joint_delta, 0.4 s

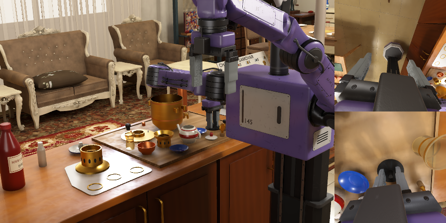R joints 97 75 -84 110 120 -92 -64, -210 -533 957, 1 0 -100, -100 8 -1, 28. L joints 140 -3 19 25 55 -155 78, 560 170 1409, 0 0 -100, 0 -100 0, 94. Torso joints 827. Base. Camera 1373 908 1684, -64 -71 -29, -73 68 -3

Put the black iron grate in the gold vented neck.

R500501501499500502499472 B500500500
